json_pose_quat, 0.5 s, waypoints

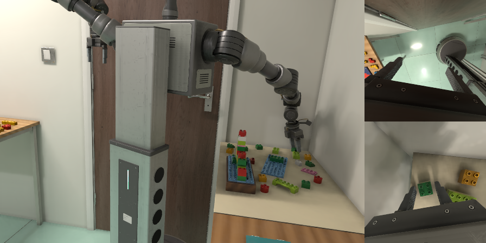R 666 -450 23, 21 -22 -95, -73 -68 0, 47. L 140 545 426, 0 0 -100, 0 -100 0, 110. Base. Camera -896 -687 496, 82 52 -24, 55 -84 6
{"right": {"position": [0.666, -0.450, 0.023], "rotation": [0.061, 0.907, -0.393, 0.142], "gripper": 0.047}, "left": {"position": [0.140, 0.545, 0.426], "rotation": [0.000, 1.000, 0.000, 0.000], "gripper": 0.110}, "base": [0.000, 0.000, 0.000]}

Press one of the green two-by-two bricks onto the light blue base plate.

{"right": {"position": [0.666, -0.450, 0.021], "rotation": [0.061, 0.907, -0.392, 0.143], "gripper": 0.007}, "left": {"position": [0.140, 0.545, 0.425]}, "base": [0.001, 0.000, -0.001]}
